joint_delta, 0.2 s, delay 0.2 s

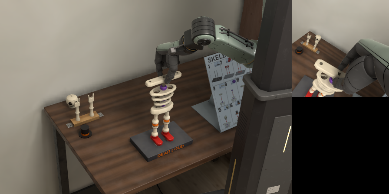R joints -100 -16 139 -39 -109 69, 149 299 298, -2 10 -99, 97 26 1, 9, tips 20 38 148, 20 79 150, 8 54 76, -14 52 68. Torso joints 775. Base. Camera -1129 776 1216, 76 -25 -60, -28 -96 3

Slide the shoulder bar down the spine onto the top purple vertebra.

R500486480507527522491t501506498i501494499m500500501r500499500 B500500500
